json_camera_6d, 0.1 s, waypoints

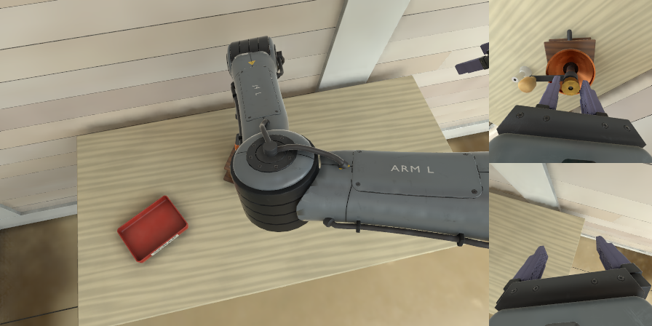R 621 -282 876, -25 -3 97, 79 -58 19, 94. L 31 -70 842, 0 40 92, -82 -52 23, 40. Base. Camera 955, 0 -40 -92
{"right": {"position": [0.621, -0.282, 0.876], "rotation": [-0.558, -0.812, -0.169, 0.791, -0.582, 0.188], "gripper": 0.094}, "left": {"position": [0.031, -0.070, 0.842], "rotation": [-0.570, 0.753, -0.328, -0.822, -0.521, 0.231], "gripper": 0.040}, "base": [0.000, 0.000, 0.000]}

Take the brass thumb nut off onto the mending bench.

{"right": {"position": [0.621, -0.282, 0.876], "rotation": [-0.558, -0.812, -0.169, 0.791, -0.582, 0.188], "gripper": 0.094}, "left": {"position": [0.031, -0.070, 0.842], "rotation": [-0.748, 0.609, -0.265, -0.664, -0.683, 0.304], "gripper": 0.040}, "base": [0.000, 0.000, 0.000]}
